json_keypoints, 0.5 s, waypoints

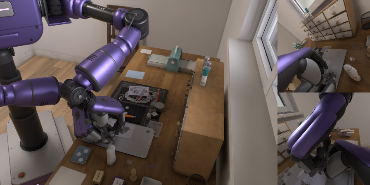R 646 409 783, 36 64 -68, 85 -52 -4, 12, tips 26 55 218, 27 106 220, 12 80 108, -18 76 97, -39 74 88. L 647 417 823, -1 1 -100, 12 -99 -1, 19, tips 26 -56 218, 42 -105 219, 11 -99 220, -17 -70 115, -37 -68 104. Camera 1391 147 1684, -69 39 -61, 47 88 4
{"right": {"points": [603.5, 332.0, 864.3, 632.7, 417.0, 783.1, 660.2, 400.3, 782.0], "thumb": [26.3, 54.6, 218.0], "index": [27.1, 106.3, 220.2], "middle": [11.6, 79.5, 108.2], "ring": [-18.0, 75.7, 97.3], "little": [-38.9, 73.8, 88.3]}, "left": {"points": [647.4, 415.9, 943.5, 649.0, 397.0, 823.3, 644.1, 436.1, 823.6], "thumb": [26.3, -56.0, 218.3], "index": [41.6, -104.7, 219.5], "middle": [11.5, -98.6, 220.0], "ring": [-17.2, -70.0, 115.5], "little": [-37.2, -68.1, 104.3]}}

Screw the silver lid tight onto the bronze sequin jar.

{"right": {"points": [602.9, 332.4, 864.2, 637.4, 414.1, 782.7, 654.5, 403.7, 782.0], "thumb": [29.4, 85.8, 207.9], "index": [32.9, 74.3, 208.2], "middle": [11.6, 79.4, 109.3], "ring": [-17.6, 75.5, 97.3], "little": [-37.9, 74.2, 87.8]}, "left": {"points": [646.9, 415.6, 943.8, 638.7, 408.2, 823.8, 654.3, 424.0, 823.9], "thumb": [27.3, -68.0, 215.3], "index": [40.6, -98.8, 218.5], "middle": [10.5, -94.6, 218.0], "ring": [-17.1, -71.2, 105.5], "little": [-36.0, -70.1, 95.8]}}
